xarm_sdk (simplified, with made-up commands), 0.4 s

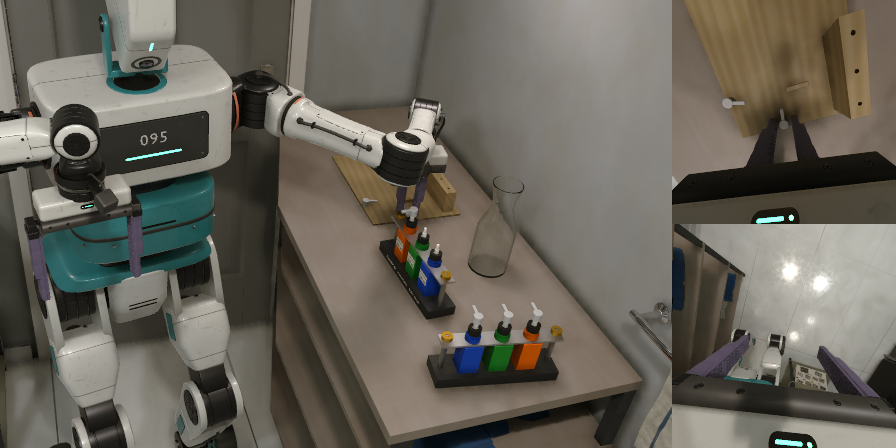R 333 -168 257, 0 0 -100, 0 -100 0, 128. L 98 623 23, 0 0 -100, 31 95 0, 27. Base. Camera 1310 -381 1088, -67 45 -58, 49 87 10
right.set_servo_cartesian([332.6, -168.0, 257.3, -180.0, 0.0, 0.0])
right.set_gripper_position(850)
left.set_servo_cartesian([97.7, 622.6, 23.5, 179.9, -0.1, 161.7])
left.set_gripper_position(180)
base.move(0.0, 0.0, 0.0)

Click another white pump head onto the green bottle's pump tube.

right.set_servo_cartesian([332.5, -168.1, 257.2, -180.0, 0.0, 0.0])
left.set_servo_cartesian([97.5, 622.3, 23.9, 179.8, -0.1, 161.7])
left.set_gripper_position(67)
